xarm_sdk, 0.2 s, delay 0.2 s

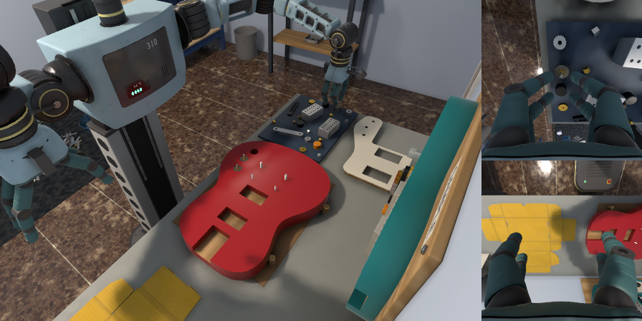R 354 -360 321, 0 0 -100, 0 100 0, 112, tips 19 -66 131, 19 66 131, -19 66 131, -19 -66 131. L 448 489 52, 0 0 -100, -1 -100 0, 23, tips 19 20 131, 19 -20 132, -19 -20 131, -19 20 131. Base. Camera 777 -415 684, -47 53 -71, 80 60 -7
right.set_servo_cartesian([354.0, -359.8, 321.2, 180.0, -0.1, -180.0])
right.set_gripper_position(850)
right.move_thumb(18.6, -65.9, 131.1)
right.move_index(18.6, 65.8, 131.2)
right.move_middle(-18.6, 65.7, 131.2)
right.move_ring(-18.6, -65.8, 131.2)
left.set_servo_cartesian([447.7, 488.8, 52.3, -179.9, 0.3, -0.5])
left.set_gripper_position(179)
left.move_thumb(18.6, 19.8, 131.1)
left.move_index(18.6, -19.8, 131.6)
left.move_middle(-18.6, -20.2, 130.9)
left.move_ring(-18.6, 19.8, 131.3)
base.move(0.0, 0.0, 0.0)

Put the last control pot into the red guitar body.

right.set_servo_cartesian([353.9, -359.9, 321.1, 179.9, -0.1, -180.0])
right.move_thumb(18.6, -65.8, 131.2)
right.move_index(18.6, 65.7, 131.2)
right.move_ring(-18.6, -65.7, 131.2)
left.set_servo_cartesian([447.4, 488.8, 43.8, -179.9, 0.2, -0.5])
left.set_gripper_position(181)
left.move_thumb(18.6, 20.2, 131.1)
left.move_index(18.6, -20.5, 131.5)
left.move_middle(-18.6, -20.3, 130.9)
left.move_ring(-18.6, 19.9, 131.3)
